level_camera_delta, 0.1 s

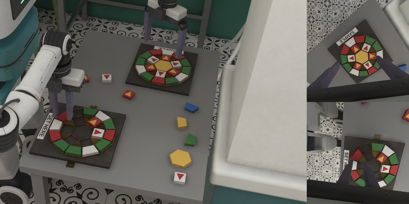R -192 989 1000, 1 100 0, 98 0 -21, 33. L 106 947 1318, 0 100 1, 76 0 -64, 128. Base. Camera 1896, 5 68 73, 100 -8 0

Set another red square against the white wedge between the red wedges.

R540497532500506500508 L500500500
